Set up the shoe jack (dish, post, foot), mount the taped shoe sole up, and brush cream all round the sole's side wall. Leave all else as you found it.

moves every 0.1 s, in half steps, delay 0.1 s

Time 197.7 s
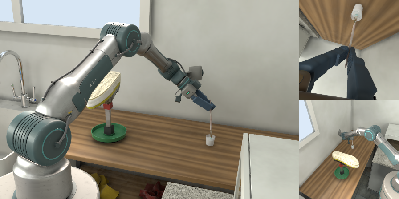C521 R570630563577561481525499597004e474548505

R477424499502500501500
R461418499504500505500
R436422500511500516500
R417432497517500530500
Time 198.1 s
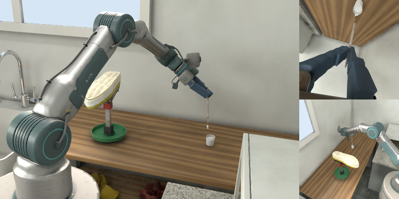C521 R564614564575564483525497597004e470539500

R407438498524500541500
R403440500530502550500
R402440502532502554500
R401438503534500555500
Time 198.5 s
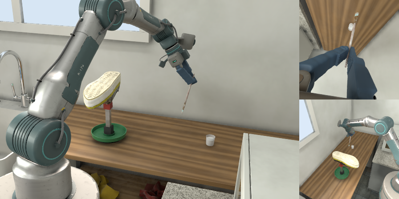C521 R544601563552585496528487595004e462525489

R401438503534500555500
R401436503532500554500
R401434503532500551500
R401434503531498548500
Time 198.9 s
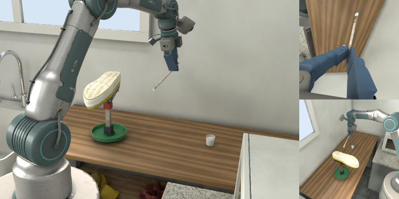C521 R523588564516597518535477591004e458515476

R401442506523498538500
R404456510514500526500
R424480516506500513500
R452502517
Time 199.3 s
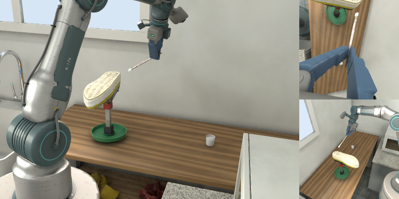C521 R503577565493594532540473587004e453510468

R478508512501500503500
hold
hold
hold
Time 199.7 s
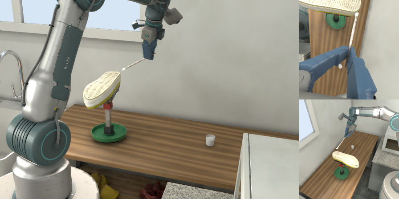C521 R499578568492594533541473587004e451509468

hold
hold
hold
R498496499
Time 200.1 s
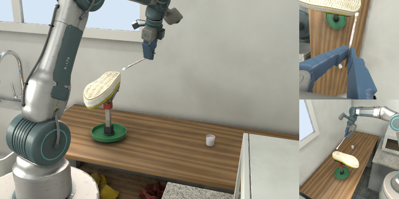C521 R499578567492594533541473587004e451509468

hold
R497498498
hold
hold
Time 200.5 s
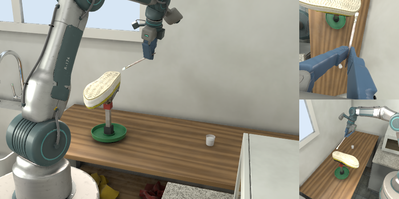C521 R498578567492594533541473587004e451509468

hold
hold
hold
hold
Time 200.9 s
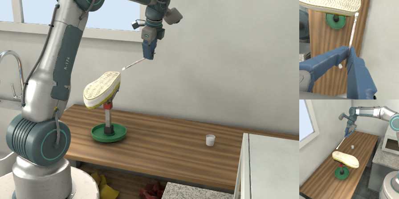C521 R498578567492594533541473587004e451509468

hold
hold
hold
hold
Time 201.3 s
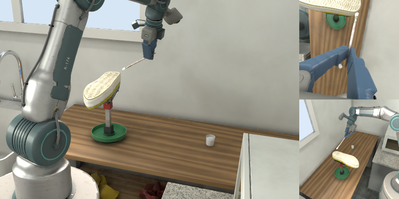C521 R498578567492594533541473587004e451509468

hold
hold
hold
hold
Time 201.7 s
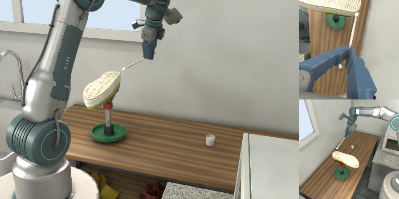C521 R498578567492594533541473587004e451509468

hold
hold
hold
hold
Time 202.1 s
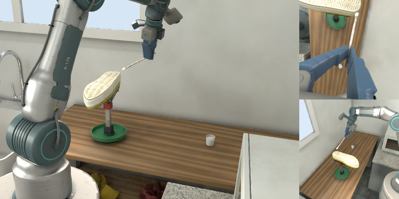C521 R498578567492594533541473587004e451509468

hold
hold
hold
hold
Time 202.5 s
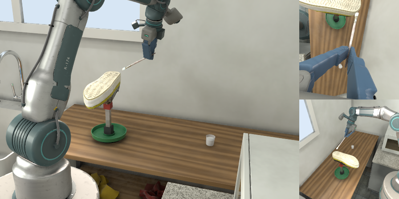C521 R498578567492594533541473587004e451509468

hold
hold
hold
hold
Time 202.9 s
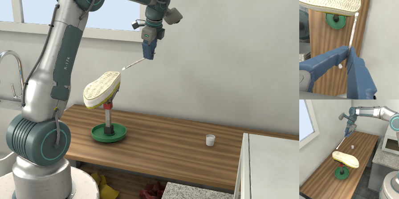C521 R498578567492594533541473587004e451509468

hold
hold
hold
hold
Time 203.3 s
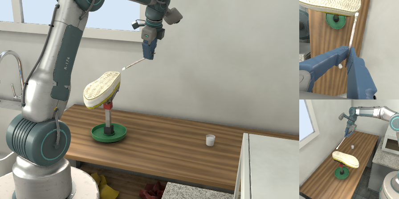C521 R498578567492594533541473587004e451509468

hold
hold
hold
hold
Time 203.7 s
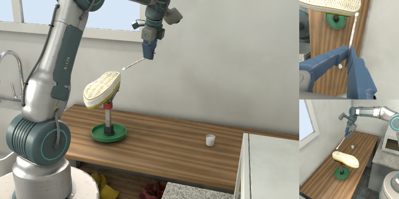C521 R498578567492594533541473587004e451509468

hold
hold
hold
hold
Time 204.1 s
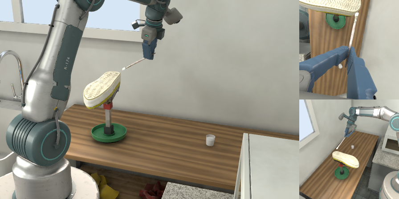C521 R498578567492594533541473587004e451509468

hold
hold
hold
hold
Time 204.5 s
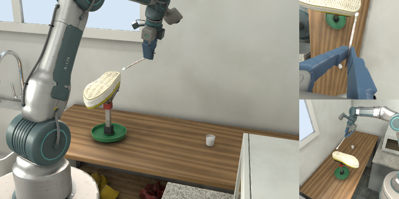C521 R498578567492594533541473587004e451509468

hold
hold
hold
hold
